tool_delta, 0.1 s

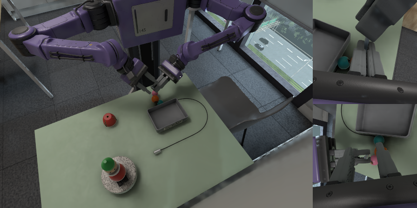R -30 544 427, 65 76 -9, -62 45 -64, 40. L -13 584 447, -68 45 -58, -65 -1 76, 6. Base. Camera 672, -1 85 53, 100 2 0

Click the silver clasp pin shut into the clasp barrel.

R502500496 L500500500500500500495 B500500500
